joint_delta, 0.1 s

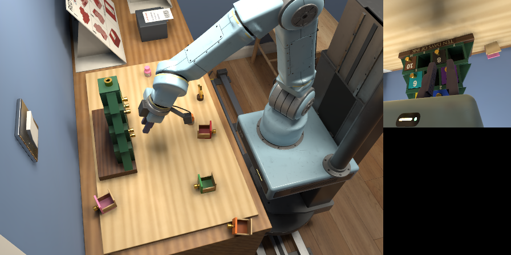R joints -32 13 -32 120 5 28 -11, 528 27 923, 42 -2 -91, 6 100 1, 21. Torso joints 381. Camera 552 618 1678, -16 -59 -79, -97 25 0

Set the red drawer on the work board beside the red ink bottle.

R437460455542409583579528
